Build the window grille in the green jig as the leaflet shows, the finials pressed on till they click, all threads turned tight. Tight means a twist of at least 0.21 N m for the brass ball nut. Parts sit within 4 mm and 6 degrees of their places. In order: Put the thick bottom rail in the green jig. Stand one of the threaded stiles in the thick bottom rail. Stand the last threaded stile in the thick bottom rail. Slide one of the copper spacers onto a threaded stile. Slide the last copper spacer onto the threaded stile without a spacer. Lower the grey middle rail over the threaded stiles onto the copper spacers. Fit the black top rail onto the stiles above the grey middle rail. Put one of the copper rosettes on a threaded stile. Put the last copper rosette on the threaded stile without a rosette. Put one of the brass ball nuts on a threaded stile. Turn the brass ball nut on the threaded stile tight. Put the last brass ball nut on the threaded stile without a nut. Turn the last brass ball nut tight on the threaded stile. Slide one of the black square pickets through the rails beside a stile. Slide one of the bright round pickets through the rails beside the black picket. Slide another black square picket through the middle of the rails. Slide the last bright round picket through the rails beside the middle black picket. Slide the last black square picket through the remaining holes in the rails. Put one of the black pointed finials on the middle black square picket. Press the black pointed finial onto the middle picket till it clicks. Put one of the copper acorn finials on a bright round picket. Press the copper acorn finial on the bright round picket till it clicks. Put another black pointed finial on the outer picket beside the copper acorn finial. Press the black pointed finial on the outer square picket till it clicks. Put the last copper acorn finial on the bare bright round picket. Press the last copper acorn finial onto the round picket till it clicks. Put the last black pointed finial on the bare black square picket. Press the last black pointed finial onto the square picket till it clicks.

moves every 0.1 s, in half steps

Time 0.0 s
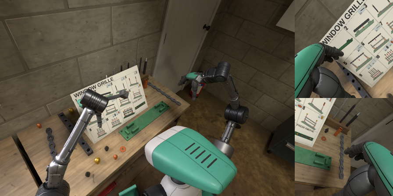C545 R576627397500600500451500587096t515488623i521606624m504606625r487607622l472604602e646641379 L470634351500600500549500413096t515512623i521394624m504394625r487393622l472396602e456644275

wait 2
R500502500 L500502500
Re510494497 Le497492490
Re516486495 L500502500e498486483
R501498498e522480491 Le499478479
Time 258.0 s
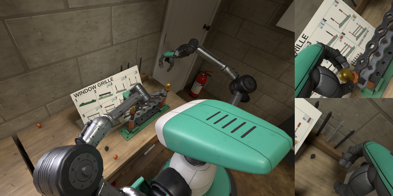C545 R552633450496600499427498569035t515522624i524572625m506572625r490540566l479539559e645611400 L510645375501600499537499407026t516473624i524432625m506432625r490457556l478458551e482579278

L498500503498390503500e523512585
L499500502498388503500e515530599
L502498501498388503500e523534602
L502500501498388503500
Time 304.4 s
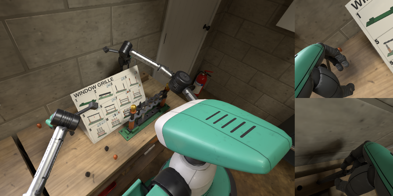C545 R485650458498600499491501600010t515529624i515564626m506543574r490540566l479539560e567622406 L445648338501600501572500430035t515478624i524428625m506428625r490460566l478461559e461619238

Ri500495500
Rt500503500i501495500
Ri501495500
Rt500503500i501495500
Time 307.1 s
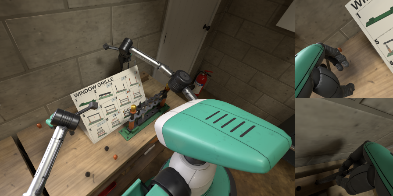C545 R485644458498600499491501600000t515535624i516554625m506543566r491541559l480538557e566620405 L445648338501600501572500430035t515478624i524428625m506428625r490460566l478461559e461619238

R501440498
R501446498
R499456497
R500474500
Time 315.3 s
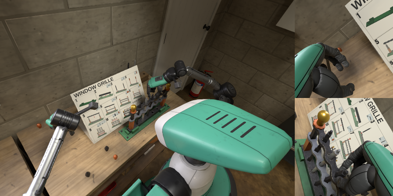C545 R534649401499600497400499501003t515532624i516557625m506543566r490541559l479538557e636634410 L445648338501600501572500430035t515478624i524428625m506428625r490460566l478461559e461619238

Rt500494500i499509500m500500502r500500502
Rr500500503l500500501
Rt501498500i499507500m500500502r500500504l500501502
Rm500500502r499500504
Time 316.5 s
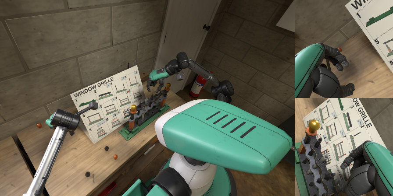C545 R534637404499600497400499504012t515527624i515566626m506543573r490540566l479539560e633631412 L445648338501600501572500430035t515478624i524428625m506428625r490460566l478461559e461619238

R489462577500522500500
R484468595500530500500
R479470604500532500500
R473476609500532500500
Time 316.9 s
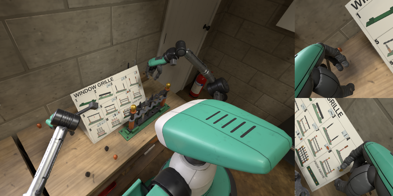C545 R530631424498600496403499524012t515527624i515566626m506543574r490540566l479539560e626629414 L445648338500600501572500430035t515478624i524428625m506428625r490460566l478461559e461619238

R467480610502532501500e455484510
R464488608503532499500
R459492608503532499500
R453500606501532498500
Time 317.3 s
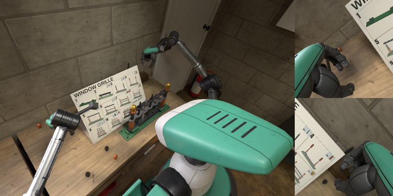C545 R522628447498600496411500545012t515527624i515566626m506543574r490540566l479539560e614626416 L445648338500600501572500430035t515478624i524428625m506428625r490460566l478461559e461618237

R450506604501530498500
R448512603503528499500
R449516601503528499500
R451522592503524499500
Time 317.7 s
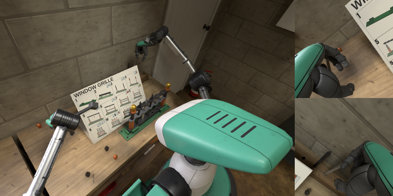C545 R511631468499600496422501562012t515527624i515566626m506543574r490540566l479539560e597623416 L445648338500600501572500430035t515478624i524428625m506428625r490460566l478461559e461618238

R457524579503520499500
R469526557503514499500
R481522535
R491514518
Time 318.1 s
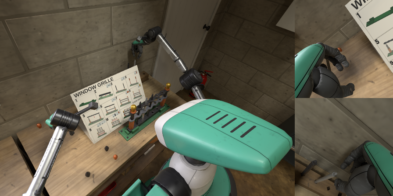C545 R505636478499600496427502568012t515527624i515566626m506543574r490540566l479539560e583620413 L445648338501600501572500430035t515478624i524428625m506428625r490460566l478461559e461618238

hold
hold
R500500500
R498514499502500504500
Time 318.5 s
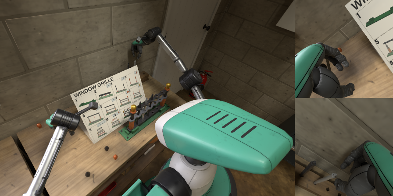C545 R505636479498600497427501568012t515527624i515566626m506543574r490540566l479539560e582621413 L445648338501600501572500430035t515478624i524428625m506428625r490460566l478461559e461618237

R497530501e527520511
R499542502502500501500
R501542503
R500536500
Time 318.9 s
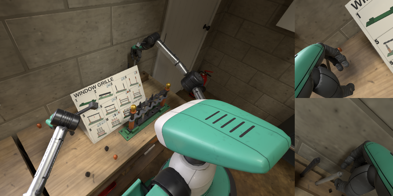C545 R505645479497600498427499568012t515527624i515566626m506543574r490540566l479539560e587625415 L445648338501600501572500430035t515478624i524428625m506428625r490460566l478461559e461619238

R501530498
R501516498
R501506498
hold
hold
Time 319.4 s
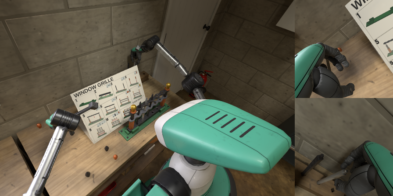C545 R505648479497600498427499568012t515527624i515566626m506543574r490540566l479539560e588628416 L445648338501600501572500430035t515478624i524428625m506428625r490460566l478461559e461619238

Rt500502500i500497500
Rt500504500i500495500
Ri500495500
Rt500503500i501494500
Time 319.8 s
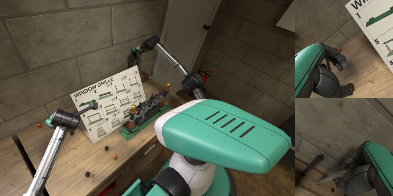C545 R505648479497600498427499568006t515531624i515561626m506543574r490540566l479539560e588628416 L445648338501600501572500430035t515478624i524428625m506428625r490460566l478461559e461619238

Rt500503500i501494500
Rt500503500i501494500
Rt499503501i500494500m500500501
Rt500502499i500496498
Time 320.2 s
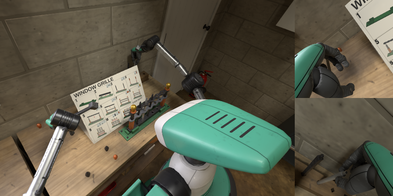C545 R505648479497600498427499568003t515532625i516557626m506543574r490540566l479539560e588627416 L445648338501600501572500430035t515478624i524428625m506428625r490460566l478461559e461619238

Rt501509497i502490496m500500498r500501498l500501498
Rt502516494i503485493m500500497r500500497l501500497
Rt502517494i503485493m500500497r500500497l501500497
Rt502517494i503484493m500500497r500500497l501500497
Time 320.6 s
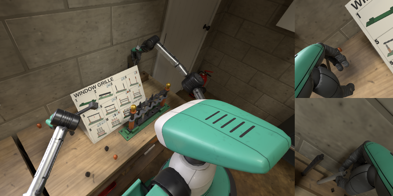C545 R505648479497600498427499568000t515534624i517555625m506543571r490540563l479539557e588628416 L445648338501600501572500430035t515478624i524428625m506428625r490460566l478461559e461619238

Ri502484494m500500497r500500497
Rt502516495m500500497r500500497l500500498
Ri500483493m500500497r500500497l500500498
Rm500500497l501499501
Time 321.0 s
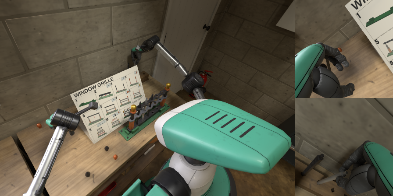C545 R505648479497600498427499568000t514534624i516555625m506543567r490540559l479539554e588628416 L445648338501600501572500430035t515478624i524428625m506428625r490460566l478461559e461619238

hold
hold
Rl501499502
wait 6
R500478500
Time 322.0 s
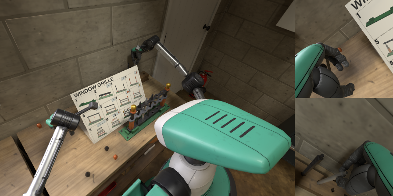C545 R505648479497600498427499568001t514533624i516555625m506543566r490540559l480537557e588628416 L445648338501600501572500430035t515478624i524428625m506428625r490460566l478461559e461619238

R500458500
R501442498
R501440498
R501444498
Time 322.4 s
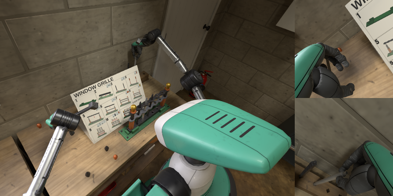C545 R505637479497600498427499568001t514533624i516555625m506543566r490540559l480537557e584622414 L445648338501600501572500430035t515478624i524428625m506428625r490460566l478461559e461619238

R499456497
R501474498
hold
hold
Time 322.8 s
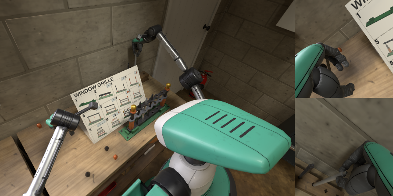C545 R505633479497600498427499568001t514534624i516555625m506543566r490540559l480537557e582619412 L445648338501600501572500430035t515478624i524428625m506428625r490460566l478461559e461619238

hold
R503496495
R507492490
R517486482
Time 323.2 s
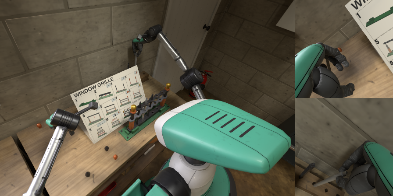C545 R506632478497600499427499568001t514534624i516555625m506543566r490540559l480537557e583619413 L445648338501600501572500430035t515478624i524428625m506428625r490460566l478461559e461619238

R524478475
R533472462e552500513
R539464452e561500509
R546458442e562498508
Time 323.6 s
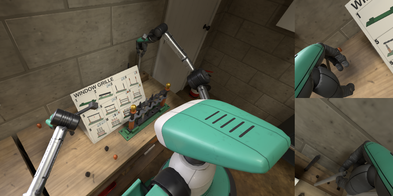C545 R513626469497600499427499568001t514534624i516555625m506543566r490540559l480537557e594620415 L445648338501600501572500430035t515478624i524428625m506428625r490460566l478461559e461619238

R551450435497500501500e557494504
R555450429e557494502
R556444427e552490498
R554442423498500499500e544486496
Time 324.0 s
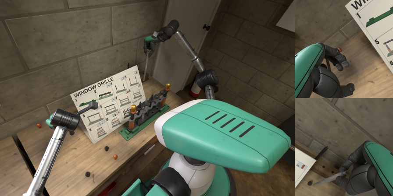C545 R524616455497600498427499568000t514534624i516555625m506543566r490540559l480537557e606619416 L445648338501600501572500430035t515478624i524428625m506428625r490460566l478461559e461619238

R552442422
R549446420
R546448417
R541452414496502499500
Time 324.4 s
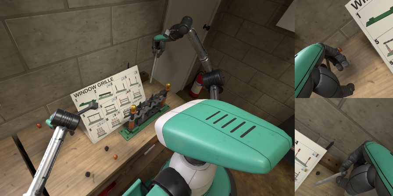C545 R534605438497600498427499569000t514534624i516555625m506543566r490540559l480537557e613616415 L445648338501600501572500430035t515478624i524428625m506428625r490460566l478461559e461619238

R537458412
R532468413498500499500e520484492
R526478418e525476488
R518488426e519478489
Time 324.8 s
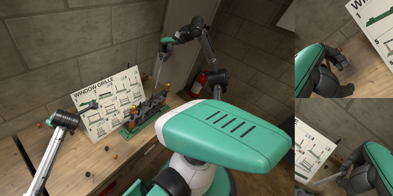C545 R540600421497600498428500569000t514534624i516555625m506543566r490540559l480537557e618613413 L445648338501600501572500430035t515478624i524428625m506428625r490460566l478461559e461619238

R513496437e518486491
R508502452e517490492
R505504467e512490493
R503504478
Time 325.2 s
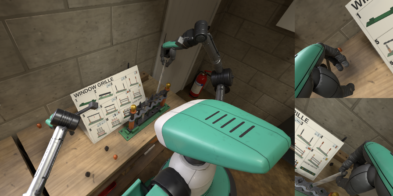C545 R542601411498600497428500569000t514534624i516555625m506543566r490540559l480537557e621610411 L445648338501600501572500430035t515478624i524428625m506428625r490460566l478461559e461619238

R502504487
hold
hold
hold
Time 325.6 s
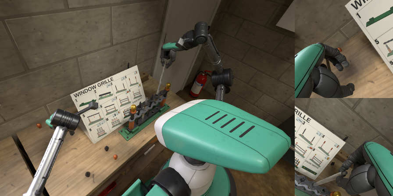C545 R542601410498600497427500569000t514534624i516555625m506543566r490540559l480537557e622611411 L445648338501600501572500430035t515478624i524428625m506428625r490460566l478461559e461619238

hold
R501498498
R501500498
R501502498
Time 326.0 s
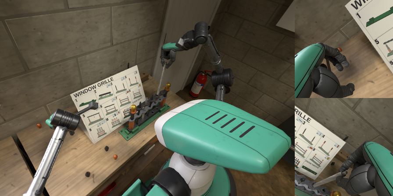C545 R542602410498600497427500569000t514534624i516555625m506543566r490540559l480537557e622611411 L445648338501600501572500430035t515478624i524428625m506428625r490460566l478461559e461619238

R501502498
R501502498
hold
R501502498
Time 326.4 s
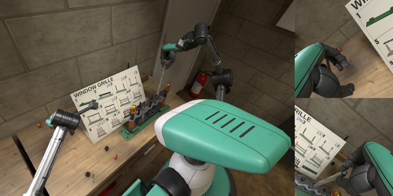C545 R542602410498600497427500569000t514534624i516555625m506543566r490540559l480537557e622611411 L445648338501600501572500430035t515478624i524428625m506428625r490460566l478461559e461619238

R501506498
R501508498
R500508500
R500510500
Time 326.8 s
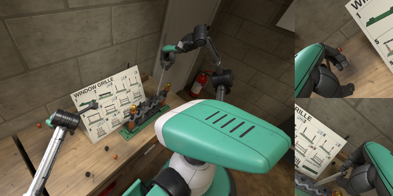C545 R542604410498600497427500569000t514534624i516555625m506543566r490540559l480537557e623612411 L445648338501600501572500430035t515478624i524428625m506428625r490460566l478461559e461619238

R501510498
R501510498
hold
hold
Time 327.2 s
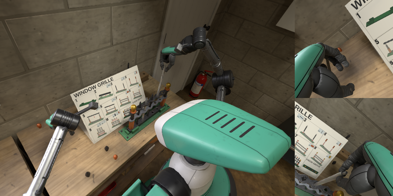C545 R542606410498600497427500569000t514534624i516555625m506543566r490540559l480537557e624613411 L445648338501600501572500430035t515478624i524428625m506428625r490460566l478461559e461619238

hold
R502518501
R502540501
R502560501
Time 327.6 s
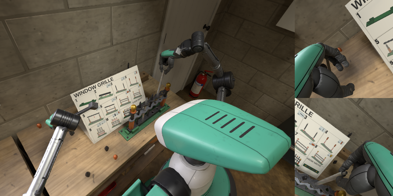C545 R542610410498600497427500569000t514534624i516555625m506543566r490540559l480537557e626615411 L445648338501600501572500430035t515478624i524428625m506428625r490460566l478461559e461619238

R501568498
R501576498
R501578498
R500580500
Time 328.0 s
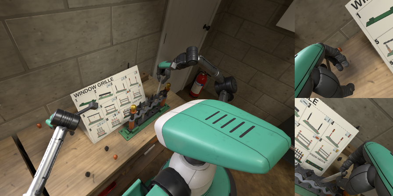C545 R542628410498600497427500569001t514534624i516555625m506543566r490540559l480537557e633622411 L445648338501600501572500430035t515478624i524428625m506428625r490460566l478461559e461619238

R500580500
R500580500
R501574498
R501558498
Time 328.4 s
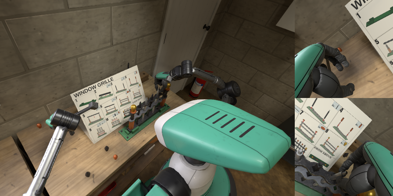C545 R542645410498600497427501569001t514534624i516555625m506543566r490540559l480537557e639628408 L445648338501600501572500430035t515478624i524428625m506428625r490460566l478461559e461619238

R501540498
R500520500
R500506500
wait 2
Rt501508498i501491497l500499501
Rt500499500i500499500l500500501
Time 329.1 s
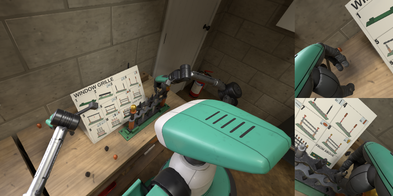C545 R542648410497600497427500569001t514533624i516555626m506543566r490540559l480537557e641630407 L445648338501600501572500430035t515478624i524428625m506428625r490460566l478461559e461619238

Ri500501500l500501500
Rt500499500i500502500l500501500
Rt500499500i500502500
Rt501498500i500503500l501500500
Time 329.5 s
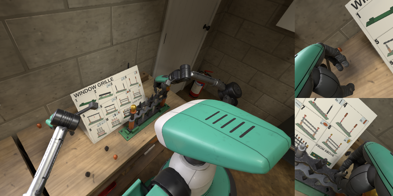C545 R542649410498600497427501569004t514531624i516557626m506543566r490540559l479538557e641630407 L445648338501600501572500430035t515478624i524428625m506428625r490460566l478461559e461619238

Rt501494500i499509500m500500502r500500502l501500501
Rm500501504l500501501
Rt500498500m500500504r500501504
Rt500501500m500501504r500501504l500501501
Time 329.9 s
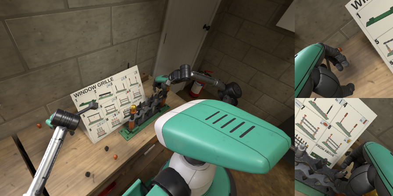C545 R542649410498600497427501569013t515526624i515566626m507544570r490541562l479538558e641630407 L445648338501600501572500430035t515478624i524428625m506428625r490460566l478461559e461619238

R500498500m500500502
R500496500m500500502l500500501
R500486500m500500502r500500502
R501468498
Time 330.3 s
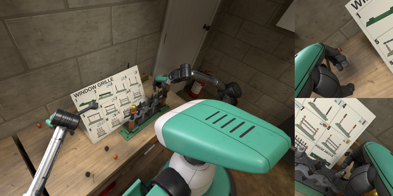C545 R542647410497600497428500569012t515528624i515566626m507544573r490541565l479538559e641630408 L445648338501600501572500430035t515478624i524428625m506428625r490460566l478461559e461619238

R500452500500498500500m500500502r500499501e485484504
R499444502500496500500e481480507
R488444518504490498500e474480509
R471452543505482496500e464484514
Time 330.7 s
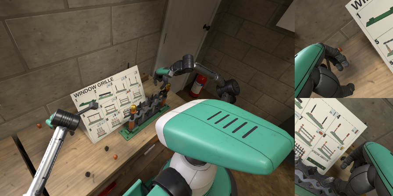C545 R541635412498600498424500565012t515528624i515566626m507544574r491540566l479538559e637626409 L445648338500600501572500430035t515478624i524428625m506428625r490460566l478461559e461618237

R456460567508474496500
R445468579509472497500
R442472584511472498500
R442476584511470498500
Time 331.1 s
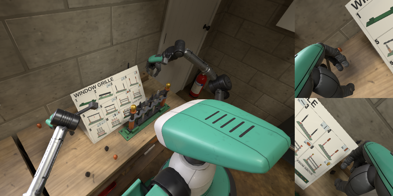C545 R529629429501600504412499548012t515528624i515566626m507544574r491540566l479538559e626623413 L445648338501600501572500430035t515478624i524428625m506428625r490460566l478461559e461619238

R439480584511470498500
R436486585512470496500e435484512
R433492585513468499500
R432498584513468499500
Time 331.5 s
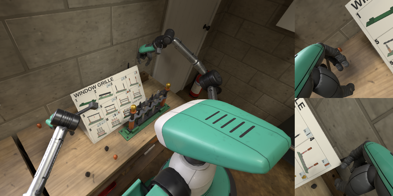C545 R516626447501599512404498527012t515528624i515566626m507544574r491540566l479538559e611620416 L445648338500600501572500430035t515478624i524428625m506428625r490460566l478461559e461619238

R429508580513468499500
R427516576514468500500
R433528568513468499500
R439536558512472501500
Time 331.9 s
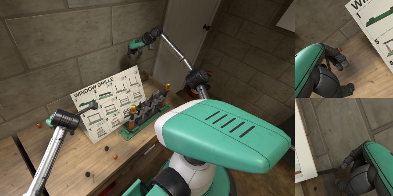C545 R501630463499598520400498504012t515528624i515566626m507544574r491540566l479538559e592619415 L445648338500600501572500430035t515478624i524428625m506428625r490460566l478461559e461619238

R452538543509478501500
R469536528507486500500
R484526513
R494512506503498502500
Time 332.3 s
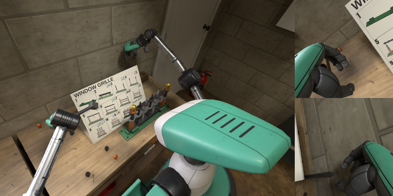C545 R495636468497597523400498496012t515528624i515566626m507544574r491540566l479538559e581620412 L445648338501600501572500430035t515478624i524428625m506428625r490460566l478461559e461619238

hold
hold
hold
R500514500499500497500
